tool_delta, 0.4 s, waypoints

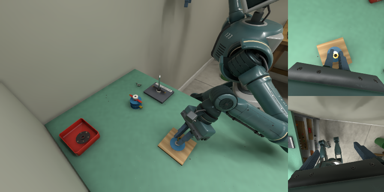R 265 185 1001, 0 100 0, 39 0 92, 110. L 115 467 248, -50 85 -15, -29 0 96, 17. Base. Camera 521, -2 70 71, 100 3 0

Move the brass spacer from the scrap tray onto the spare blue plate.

L490501518500500500483 B500500500
